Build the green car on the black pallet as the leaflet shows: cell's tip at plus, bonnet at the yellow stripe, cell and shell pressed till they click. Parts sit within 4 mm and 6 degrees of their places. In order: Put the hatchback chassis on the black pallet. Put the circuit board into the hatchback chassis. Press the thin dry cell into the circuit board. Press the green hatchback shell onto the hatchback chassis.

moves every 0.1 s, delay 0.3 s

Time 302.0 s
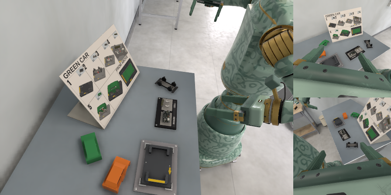C549 R576605471469557424408500538110e615618566 L562609339426546549565530570110e660626328

hold
L500500501
L497502505502502501500
L493506512505504502500e500502501
L490510520508506504500e502502502
L488513527511507505500e501505503
L486515532515506505500e500506504
L484516535519505505500e501508505
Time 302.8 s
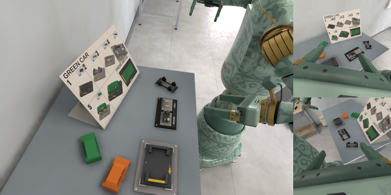C549 R576605471469557424408500538110e615618566 L560610342427543553566528569110e659626328

L485518536522502504500e501509507
L486520534524499502500e502510508
L487523531525496499500e503509508
L488527528524493496500e503509508
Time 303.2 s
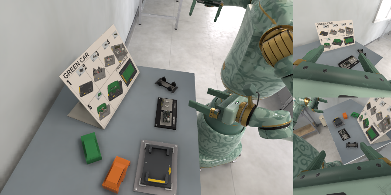C549 R576605471469557424408500538110e615618566 L553617355429524566571519568110e659629329

L490530525521491493500e503507507
L493532521518491491500e504507507
L497532518515491489500e504505506
L500529515511493489500e503503504
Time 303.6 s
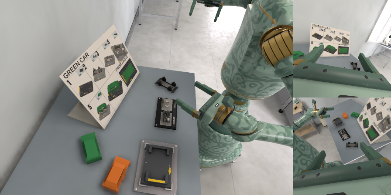C549 R576606471469557424408500538110e615618566 L546627368426499567567494574110e660633333

L501523512507495491500e502501503
L501514508504497495500e501500501
L501506503501499498500e500499499
L501502500500500499500e500499499
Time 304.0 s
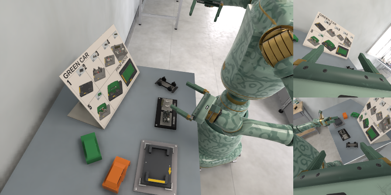C549 R576606471469557424408500538110e615618566 L544640376418495557555470578110e661636335

Le500499499
hold
hold
L499499501
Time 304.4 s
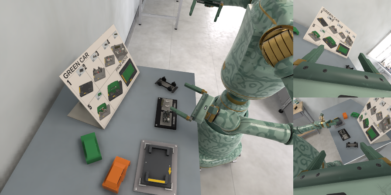C549 R576606471469557424408500538110e615618566 L544645378415498553550463578110e661636336

L496498504502499500500
L492497508504499500500
L488495513506498500500
L484494518508498499500e481513503
L481494524510498498500e475515502
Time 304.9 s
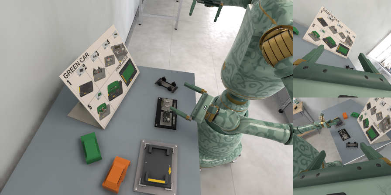C549 R576605471469557424408500538110e615618566 L543645379415497553550462578110e660637336

L479494529511498496500
L478495535511499494500
L480496542509501492500
L483498548507502490500e456514507
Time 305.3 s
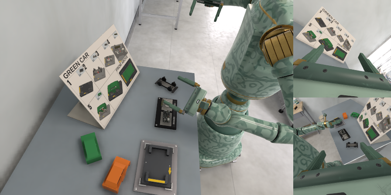C549 R576606471469557424408500538110e615618566 L536643386414491550547452574110e652643337

L487500553505505488500e453512509
L492503558501508486500e450507509
L499507559496510485500e447501508
L508511558491511485500
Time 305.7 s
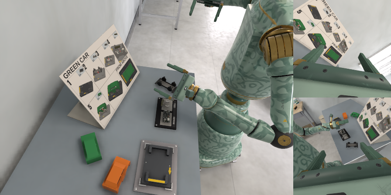C549 R576606471469557424408500538110e615618566 L526641404413493548541437566110e635650340

L516516554486513486500
R501499500 L521520546482514487500
L524524535478515489500
L526526524475515491500e453478504
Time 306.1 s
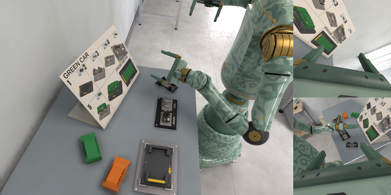C549 R576606471469557424408500538110e615618566 L524644429420513558535431563110e613653344

L526527512473514493500e456475502
L523527500472513495500e462474502
L520525492472512496500e468475503
L515522485473510498500e473476502
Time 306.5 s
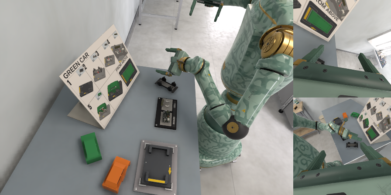C549 R576605471469557424408500538110e615618566 L531653444435540564537443573110e593647346

L511518481476509499500e477477501
L508514480479508499500e482480500
L506510481482506499500e486484501
L504507484486504500500e489487501
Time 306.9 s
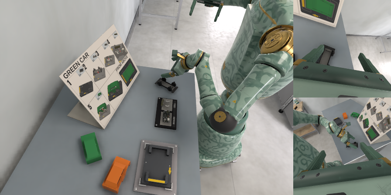C549 R576605471469557424408500538110e615618566 L541665443450571550548475584110e579637346

L502504488491503500500
L500502493495501500500
hold
hold
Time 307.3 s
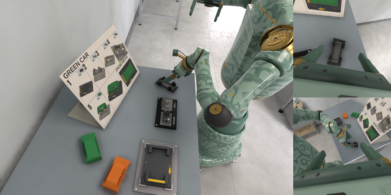C549 R576605471469557424408500538110e615618566 L544669436456583533556496583110e573629346

hold
hold
L501499500500500500460
L501499500500501500460
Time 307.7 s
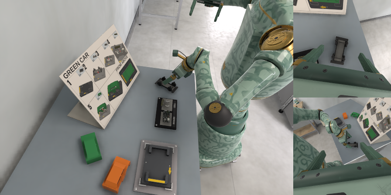C549 R576605471469557424408500538110e615618566 L544670434456585530557500582110e573628346

L501500500500501500460
L500500500500500500481
hold
hold
hold
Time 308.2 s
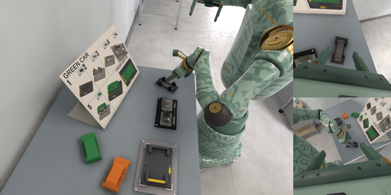C549 R576605471469557424408500538110e615618566 L544670434456585530557500582068e573628346

hold
L500505499
L500511497499500499500
L500514496
L500514497
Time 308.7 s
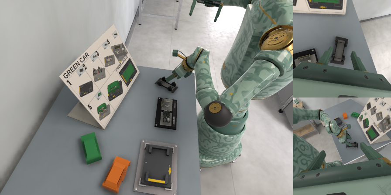C549 R576605471469557424408500538110e615618566 L544670434456585530557500582058e572628346

L498515500
L496516503
L495516505
L494514504
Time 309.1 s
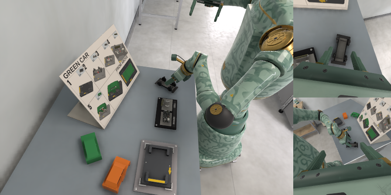C549 R576605471469557424408500538110e615618566 L543676433457585530557500582058e574630345

L495512503
L497510503
L499506502
hold
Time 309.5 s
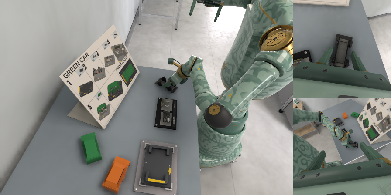C549 R576605471469557424408500538110e615618566 L541683434457585529557500582058e575633347

hold
L500499499500499500471
hold
hold
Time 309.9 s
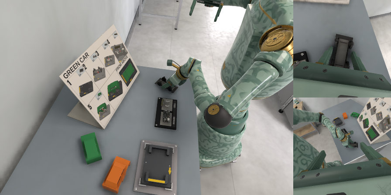C549 R576605471469557424408500538110e615618566 L540686435457585530557500582058e575634348

hold
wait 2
L500487498500499500500
L499475493500496500500
L496475482500490500500
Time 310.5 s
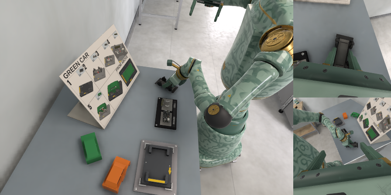C549 R576605471469557424408500538110e615618566 L540686435457585529556500583037e575634348

L493482472500484500500
L492487467500482500500
L492490465500481500500
L492492464500481500500
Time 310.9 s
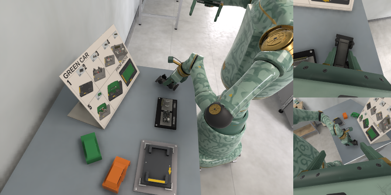C549 R576605471469557424408500538110e615618566 L539678431455585526550500587037e574630345

L492493463500481500500
L492495463499481500500
L492496463499482500500
L492496463500482500500
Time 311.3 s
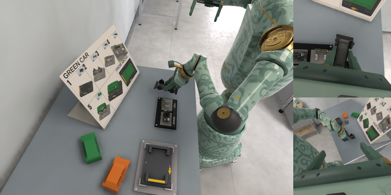C549 R576605471469557424408500538110e615618566 L537673416449585513524499597037e578626338

L493496464500482500500
L493496463499481500500
L493497463499481500500
L493498464500482500500
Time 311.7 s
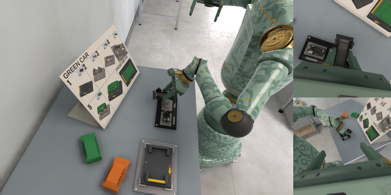C549 R576605471469557424408500538110e615618566 L534671400448585499497500600037e582620331

L494498464500482500500
L494498463500482500500
L494498463500482500500
L494499464499482500500
